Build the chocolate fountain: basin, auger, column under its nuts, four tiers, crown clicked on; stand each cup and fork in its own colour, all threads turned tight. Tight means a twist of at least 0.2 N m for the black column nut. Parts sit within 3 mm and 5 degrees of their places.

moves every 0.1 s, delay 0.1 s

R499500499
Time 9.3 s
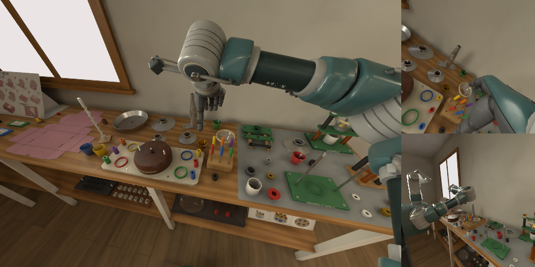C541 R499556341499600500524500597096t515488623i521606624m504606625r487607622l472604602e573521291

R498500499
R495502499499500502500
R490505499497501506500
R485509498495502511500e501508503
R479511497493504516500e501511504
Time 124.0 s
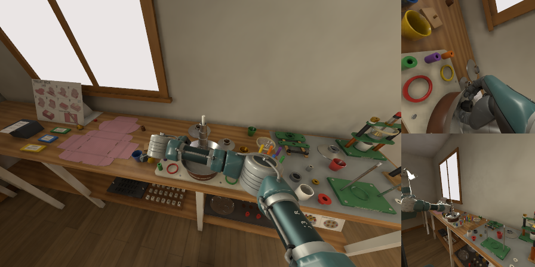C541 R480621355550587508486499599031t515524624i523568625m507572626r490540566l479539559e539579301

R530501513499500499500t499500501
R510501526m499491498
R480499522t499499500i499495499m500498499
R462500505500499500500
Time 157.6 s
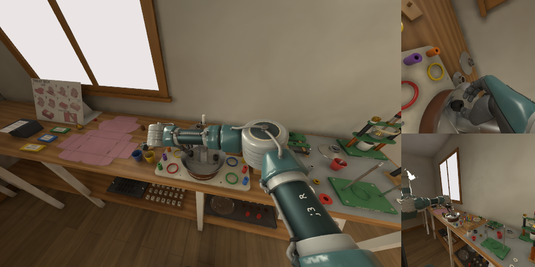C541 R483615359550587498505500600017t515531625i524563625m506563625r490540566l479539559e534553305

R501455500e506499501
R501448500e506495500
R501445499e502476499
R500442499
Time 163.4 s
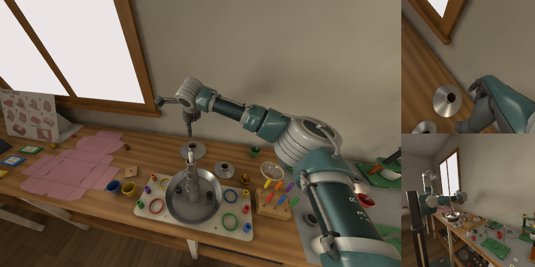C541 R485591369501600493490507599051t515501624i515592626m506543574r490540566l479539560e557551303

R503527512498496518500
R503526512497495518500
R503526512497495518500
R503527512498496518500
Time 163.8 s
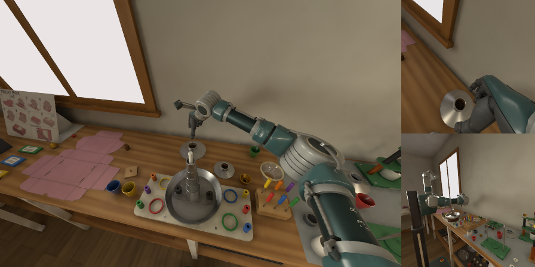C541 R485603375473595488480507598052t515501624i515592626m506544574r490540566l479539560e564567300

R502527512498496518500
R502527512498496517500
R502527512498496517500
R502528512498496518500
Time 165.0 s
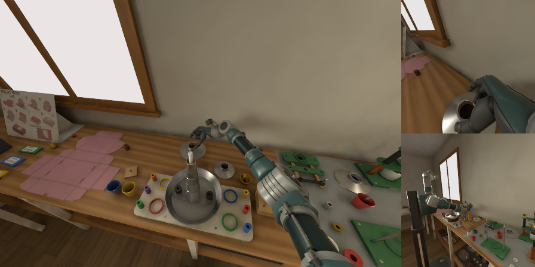C541 R486628385434572477468501595052t515501624i515592626m506544575r490540566l479539560e554589295

Re501493503
Re504488505
R499499499e505485505
Re504486505
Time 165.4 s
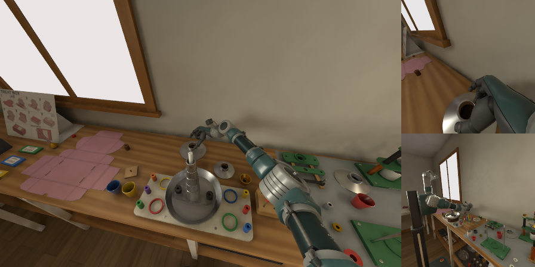C541 R486628385434572477468501595052t515501624i515592626m506544575r490540566l479539560e556585296

Re503486505
R499500498e503486505
Re501488504
hold
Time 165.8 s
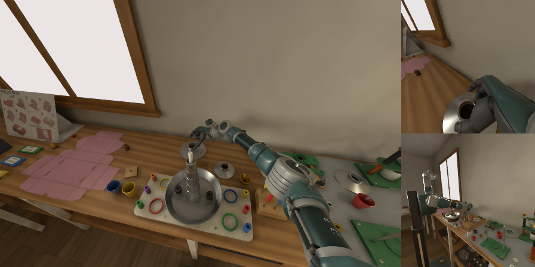C541 R486628385434572477468501595052t515501624i515592626m506544575r490540566l479539560e558581298

hold
hold
R498507498t500505500i500496500
R498514498
R498517498t500505500
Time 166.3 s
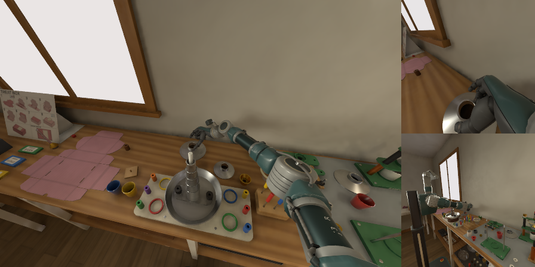C541 R486629385434572477468501595050t515502624i515591626m506544575r490540566l479539560e558580298

R499516499t500505500i500497500
R499512499t500505500i500496500
R499508499t500505500
R499503499t500504500i500496500
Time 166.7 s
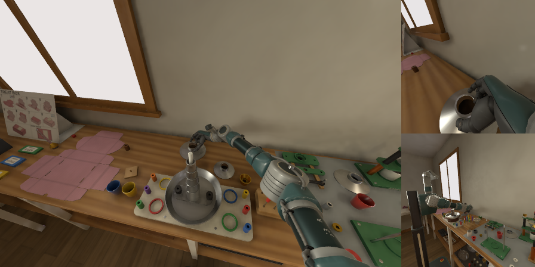C541 R486636385434572477468501595040t515509624i515585626m506544575r490540566l479539560e554584297

Rt500504500i500496500
Rt500503500i500496500
Rt500499500i500496500
Rt500502500i500497500
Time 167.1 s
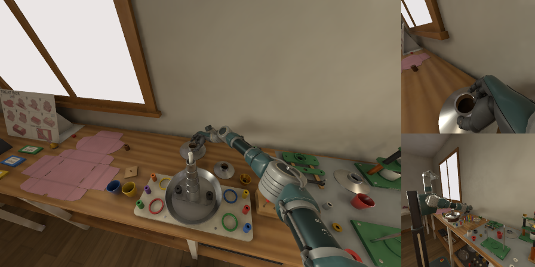C541 R486637385434572477468501595036t515511624i515581626m506544575r490540566l479539560e553584297

Rt501511499i501490499m500500498r500500498l500500498
Rt501520497i501483497m500500497r500500497l501500497
Rt502522496i502480496m500500497r500500497
Rt501524496i502478496m500500497r500500497l501501497
Rm500500497r500500497
Rm500500497r500500497l500500498
R499498498m500500497r500500497l500500498
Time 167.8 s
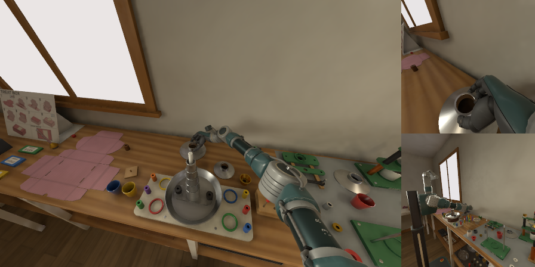C541 R486637385434572477468501595032t515514624i515579625m506544570r490540562l479540555e553584297

hold
Rt502523496m500500497r500501497l500501498
hold
Rm501500497l500501498
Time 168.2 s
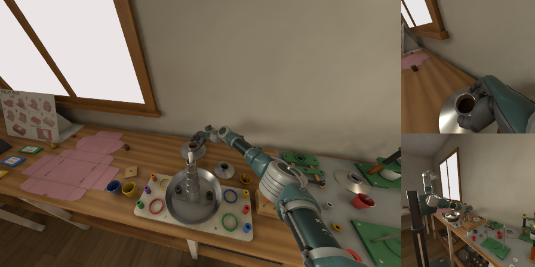C541 R486636384434572477468501595032t514514624i515579625m506544566r490540558l479540553e554584297

R499493498
R499481497m500501498r500501499l500501499
R500468491e524483501
R501459481e538476497
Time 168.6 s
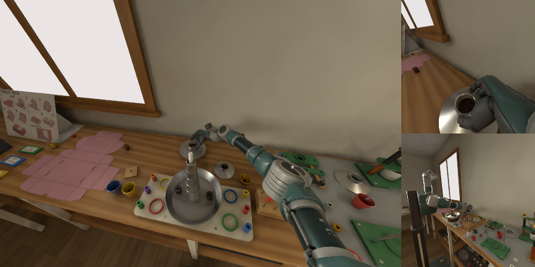C541 R486632384434572477468501595033t514514624i515579625m507544563r490541557l478542551e556583297

R502454473r499501499e543471494
R501451470500499501500e539468492
R500451470e533465492
R500451470
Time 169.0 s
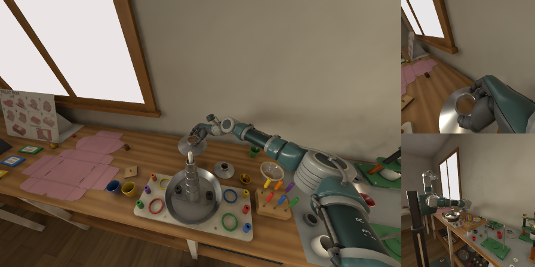C541 R486613374434572477468501595033t514514624i515579625m506545563r490542556l478542551e572570295

R500451470
R500450470
R500451470
R501451470e517463487
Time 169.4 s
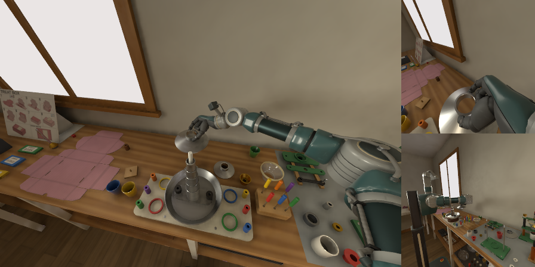C541 R487593362434572477468501595033t514514624i515579625m506545563r490542556l478542551e584555291

R501452470e515463486
R500452469e515469484
R500453468e514473483
R500453467
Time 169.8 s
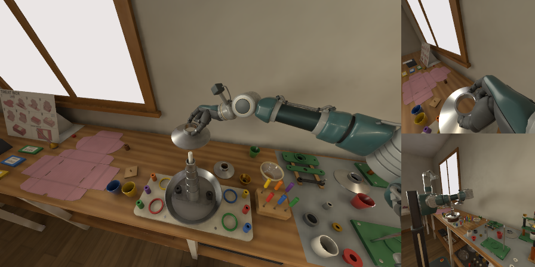C541 R488571348434572477468501595033t514514624i515579625m506545563r490542556l478542551e592537283

R501455465
R501458462
R502463458
R502469453e515480473
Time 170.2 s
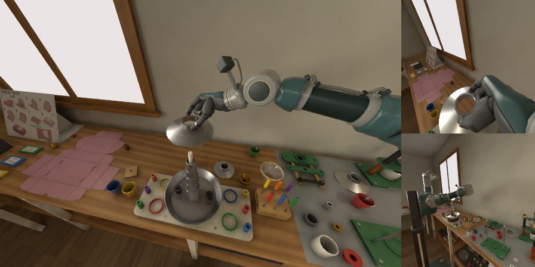C541 R489555335434572477468501595033t514514624i515579625m506545563r490542556l478542551e596529277

R503477449e516482470
R503483447
R503494456
R501508473
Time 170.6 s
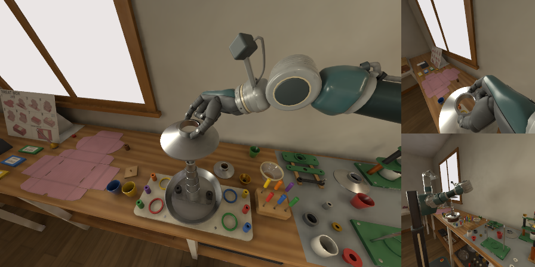C541 R491547315434572478468500595033t514514624i515579625m506545563r490542556l478542551e603522265

R499514488
hold
hold
hold
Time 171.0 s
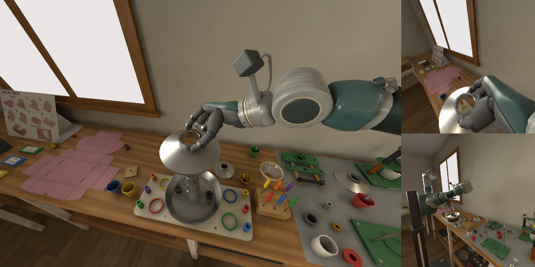C541 R491550310434571477468501595033t514514624i515579625m506545563r490542556l478542551e605522261

hold
R499500499
hold
R498502500
hold
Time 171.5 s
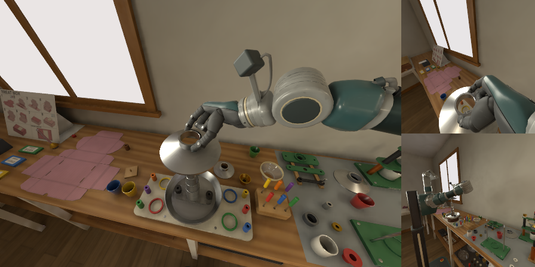C541 R491551310434571477468501595033t514514624i515579625m506545563r490542556l478542551e605523261

hold
hold
R498510499500500499500
R497523499e500503502
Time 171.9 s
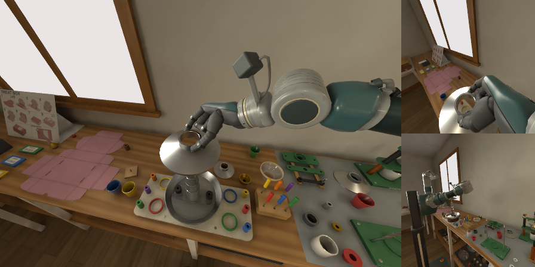C541 R491551310434571477468501595033t514514624i515579625m506545563r490542556l478542551e605523262

R497536499499500499500
R498542499
R499547499
R499547499
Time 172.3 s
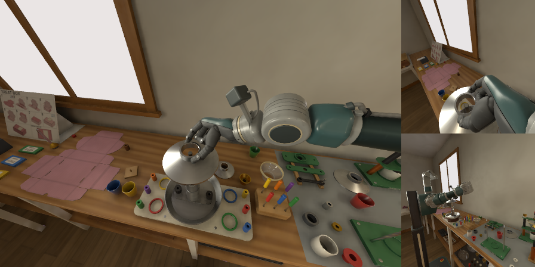C541 R491564311435572476468502595033t514514624i515579625m506545563r490542556l478542551e605526264

R498547499e501519509
R498546499e499522510
R498544499e501527509
R499540499e501530507
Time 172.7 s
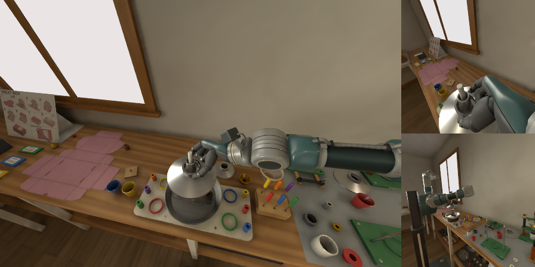C541 R491584311435572476468502595033t514514624i515579625m506545563r490542556l478542551e605534268

R499531499e500525505
R499523499e502519502
R499519499e501517501
R499519499e500517501
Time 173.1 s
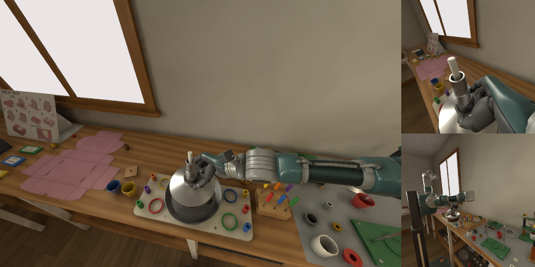C541 R491599311435572476468502595033t515514624i515579625m506545563r490542556l478542551e605546270

R499519500e501514501
R499517500e500513501
R499511499e500509500
Re500505500
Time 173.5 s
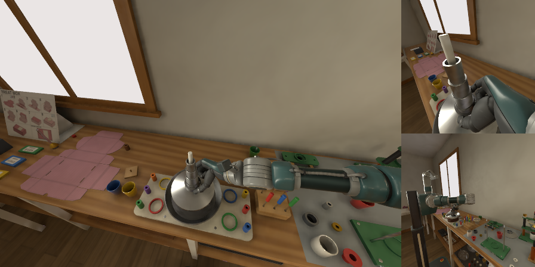C541 R491606311435572477468502595033t515514624i515579625m506545563r490542556l478542551e605551271

hold
hold
R498501499t502518498i501483498r500501500
Rt501506500i501494500r500501500
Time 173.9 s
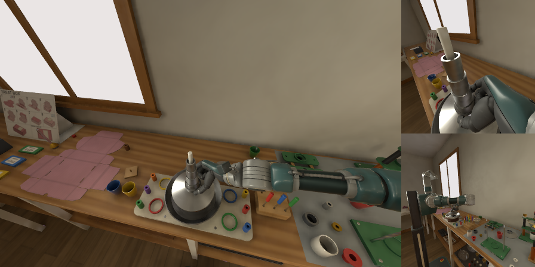C541 R491607311435572477468502595033t515514624i515579625m506545563r490542556l478542551e605553271

Rt500499500i500501500r500499500
Rt500499500i500501500r500499500
Rt500498500i500502500
Rt500498500i500502500
Rt500494500i500505500m500500502r500500501l500499501
Rt500492500i500507500m500499506r500498503l500500503
Rt500494500m500500506r500499506l501498505
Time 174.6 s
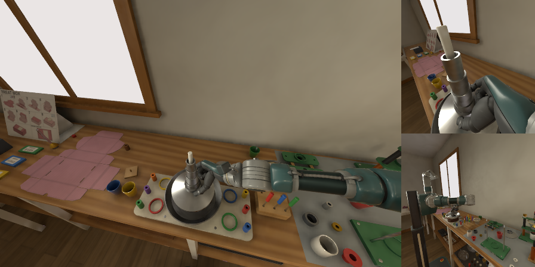C541 R491607311435572477468502595039t515510625i515584626m506545563r490542556l478542551e605553271

Rm500500506r500499504l501499503
R500498500m500500505r500500503l501498505
R506492502m500499504r500500502
R513485504r500500502e506473490
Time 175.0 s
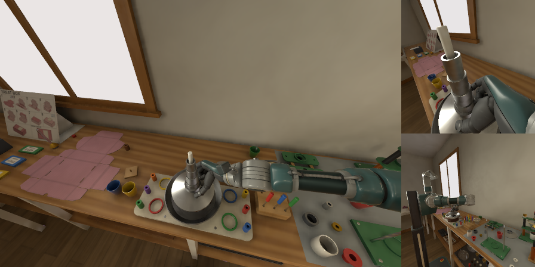C541 R491607311435572477468502595048t515504624i515589626m506544571r490540562l479540556e605553271

R518480505501501500500m500500502r500500502l500500502e508466485
R522480505500503500500m500500501r500500502e508468481
R532487505499508499500r500500502
R542494504499513498500
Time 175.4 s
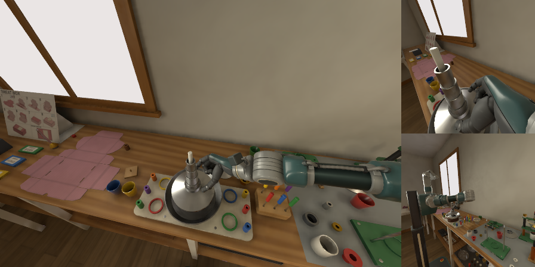C541 R498600313435572478470502595047t515504624i515589626m506543574r490540565l478539560e608541265

R548500503499517498500
R550502503498519498500
R549503503498519499500e516510453
R548503504498519499500e512508456
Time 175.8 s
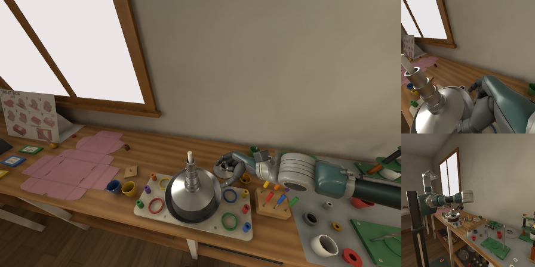C541 R518598316433573492492504600047t515504624i515589626m506543574r490540566l478539560e617543248

R548503504499519498500e509507458
R549502504499519497500
R549503503499519498500
R549503503498519498500
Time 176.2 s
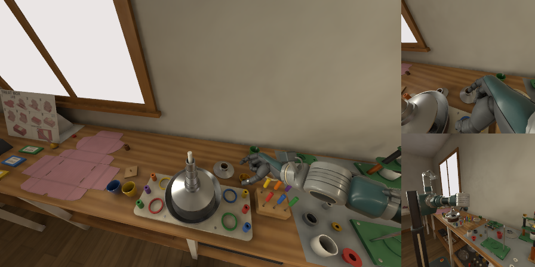C541 R539600318434575509519506598047t515504624i515589626m506543574r490540566l478539560e621546230

R548503503498519498500
R548503504498519498500
R548504504499519498500
R549504504499519498500
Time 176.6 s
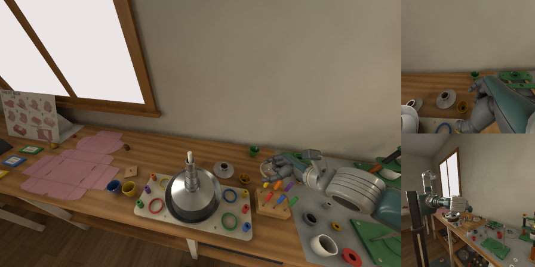C541 R559601320440576524545508589047t515504624i515589626m506543574r490540566l478539560e621550217

R548503504498519498500
R548504504498520498500
R547505504499520498500
R548505504499519498500
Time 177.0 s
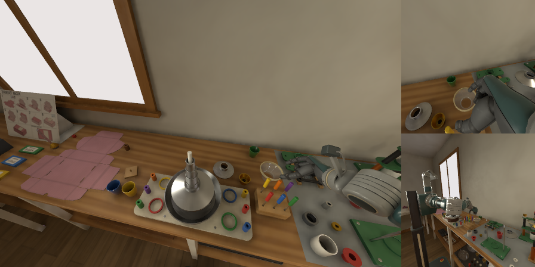C541 R581603323450578537568508573047t515504624i515589626m506543574r490540566l478539560e621552211

R548506504498519498500
R548507504498519498500
R547507505499519498500
R547508505499519498500
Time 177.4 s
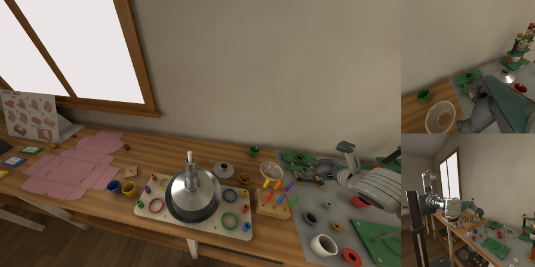C541 R601606325464580547585508552047t515504624i515589626m506543574r490540566l478539560e621553210

R547509504499520498500
R548509504498520498500
R547510504498519498500
R547510505499519498500
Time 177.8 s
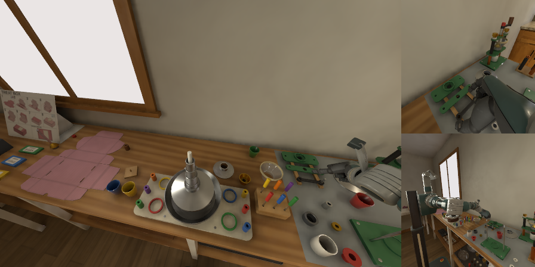C541 R622610327480582554596507526047t515504624i515589626m506543574r490540566l478539560e621552214

R547510505499519498500
R548510505499519498500
R548512505498520498500
R548512505498520498500
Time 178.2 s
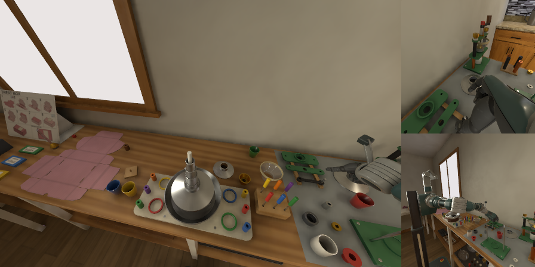C541 R643614329496583556600505500047t515504624i515589626m506543574r490540566l478539560e621553222

R547512506498519498500
R547512506499519498500
R546513505499519498500
R543514505499518498500
